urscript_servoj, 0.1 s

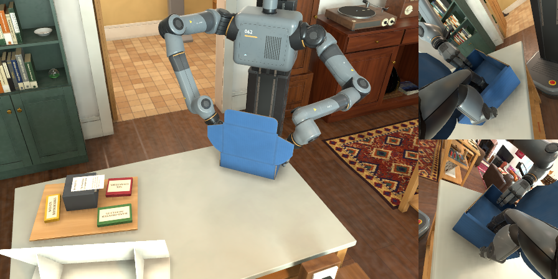R joints 94 48 -133 100 14 16 59, 492 -36 850, 5 2 -100, 1 100 2, 29, tips 17 24 124, 26 69 125, 6 69 124, -13 39 67. L joints 29 53 -36 99 93 -76 -71, 501 194 847, 3 0 -100, 22 97 1, 29, tips 17 -24 123, 26 -70 125, 6 -69 124, -13 -39 60. Torso joints 685. Base. Camera 1755 355 1829, -76 -28 -58, -36 93 1
servoj([1.6488, 0.8334, -2.3174, 1.7409, 0.2358, 0.2740, 1.0373]) # right
rq_move(178) # right
set_thumb([0.017, 0.024, 0.124]) # right
set_index([0.026, 0.069, 0.125]) # right
set_middle([0.006, 0.069, 0.124]) # right
set_ring([-0.013, 0.039, 0.067]) # right
servoj([0.5005, 0.9317, -0.6279, 1.7227, 1.6304, -1.3304, -1.2409]) # left
rq_move(177) # left
set_thumb([0.017, -0.024, 0.123]) # left
set_index([0.026, -0.070, 0.125]) # left
set_middle([0.006, -0.069, 0.124]) # left
set_ring([-0.013, -0.039, 0.060]) # left
set_torso([0.685])
set_base([0.000, 0.000, 0.0000])

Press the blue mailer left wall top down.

servoj([1.6482, 0.7821, -2.3435, 1.6905, 0.2517, 0.3132, 1.0592]) # right
set_index([0.025, 0.069, 0.125]) # right
set_middle([0.006, 0.070, 0.125]) # right
set_ring([-0.013, 0.043, 0.075]) # right
servoj([0.5077, 0.9157, -0.6400, 1.6859, 1.6331, -1.3390, -1.2500]) # left
rq_move(175) # left
set_thumb([0.017, -0.023, 0.123]) # left
set_middle([0.006, -0.068, 0.124]) # left
set_ring([-0.013, -0.039, 0.071]) # left
set_torso([0.683])
